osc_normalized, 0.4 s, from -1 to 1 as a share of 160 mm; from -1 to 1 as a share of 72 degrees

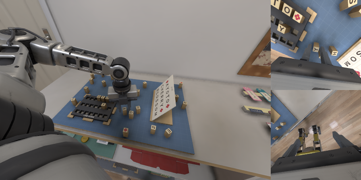R 290 -170 264, 0 0 -100, 0 -100 0, 110. L 328 281 51, 0 0 -100, 70 -72 0, 30. Base. Head 37 40. Camera 108 51 432, 61 46 -65, 60 -80 0

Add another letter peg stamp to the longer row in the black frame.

[0.000, 0.000, 0.000, 0.000, 0.000, 0.000, -1.00, -0.001, 0.000, -0.031, 0.000, 0.000, 0.000, 0.93, 0.000, 0.000, 0.000, 0.000, 0.000]
